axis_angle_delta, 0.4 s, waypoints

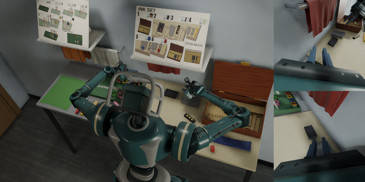R 560 -60 147, 52 59 -61, 85 -37 37, 18. L 579 296 172, 50 -77 -40, -87 -44 -24, 20. Base. Camera -568 -419 1512, 56 36 -75, 39 -91 -15

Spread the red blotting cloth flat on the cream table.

right position: 2.8 1.3 2.4; rotation: 1.00 0.04 0.08 18.4
left position: 0.0 0.0 0.0; rotation: 0.18 0.69 -0.70 0.1
base: 0.0 0.0 0.0
